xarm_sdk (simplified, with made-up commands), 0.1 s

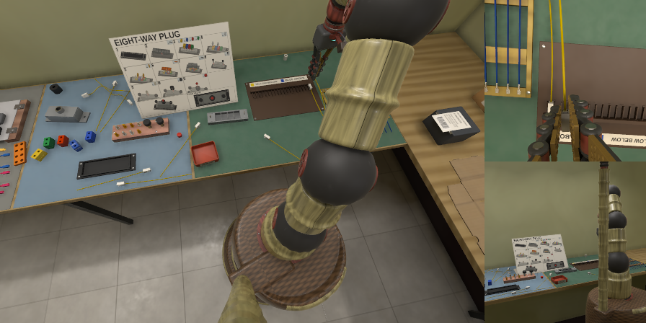R 479 -408 130, 0 1 -100, 20 98 1, 9. Base. Camera 29 157 737, 37 -20 -91, -47 -88 0
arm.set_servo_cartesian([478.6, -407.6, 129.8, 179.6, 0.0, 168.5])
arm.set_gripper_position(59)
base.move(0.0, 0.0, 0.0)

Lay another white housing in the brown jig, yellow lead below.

arm.set_servo_cartesian([493.9, -410.5, 80.6, 180.2, 0.1, 164.3])
arm.set_gripper_position(43)
